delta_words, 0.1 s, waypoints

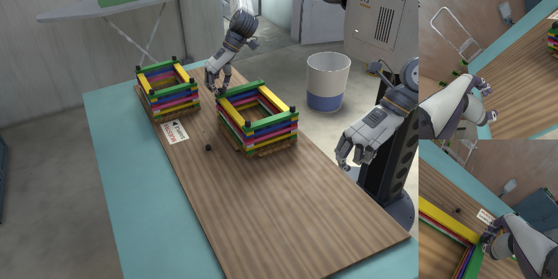R -26 613 1024, 0 100 0, -93 0 -38, 10, tips 15 35 124, 24 59 125, 6 59 125, -10 40 65, -21 39 59. L 275 568 591, 0 100 0, 93 0 37, 40, tips 15 -19 124, 24 -74 125, 6 -74 126, -10 -40 66, -21 -39 59. Base. Camera 756, -6 63 78, 99 10 0

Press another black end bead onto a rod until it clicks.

R up 2 tipaway 0 close 10t502515494i498493497m500493497r500500496l501500498 L down 1 away 1 ccw 1 open 1t500499500i500500500m500499500r500500500l500500500 B500500500
